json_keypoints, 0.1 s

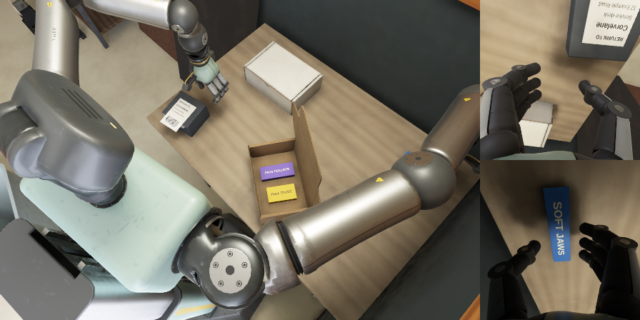R 648 -492 64, -1 0 -100, -97 23 1, 58, tips 0 -39 145, 23 36 147, 0 37 147, -23 37 147. L 476 208 140, 0 1 -100, -1 100 1, 57, tips 0 38 145, 23 -36 147, 0 -36 146, -23 -36 146. Base. Camera 83 -310 967, 26 31 -91, 58 -81 -11
{"right": {"points": [649.2, -492.0, 183.6, 686.1, -501.2, 63.4, 610.3, -483.4, 64.0], "thumb": [0.0, -38.8, 145.1], "index": [23.0, 36.4, 146.9], "middle": [0.0, 36.8, 146.6], "ring": [-23.0, 36.8, 146.6]}, "left": {"points": [475.7, 207.2, 260.0, 475.4, 246.2, 140.3, 476.0, 169.7, 139.8], "thumb": [0.0, 37.8, 145.3], "index": [23.0, -36.2, 146.8], "middle": [0.0, -36.4, 146.1], "ring": [-23.0, -35.9, 146.5]}, "base": [0.0, 0.0, 0.000]}

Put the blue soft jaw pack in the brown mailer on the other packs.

{"right": {"points": [650.2, -493.4, 156.1, 687.0, -502.9, 35.8, 611.4, -484.5, 36.4], "thumb": [0.0, -38.5, 145.5], "index": [23.0, 36.8, 146.9], "middle": [0.0, 37.1, 146.7], "ring": [-23.0, 37.2, 146.7]}, "left": {"points": [476.2, 207.2, 259.8, 475.9, 246.5, 140.0, 476.5, 169.0, 139.6], "thumb": [0.0, 38.9, 145.3], "index": [23.0, -36.5, 146.9], "middle": [0.0, -36.5, 146.1], "ring": [-23.0, -36.3, 146.5]}, "base": [0.2, 0.0, 0.000]}
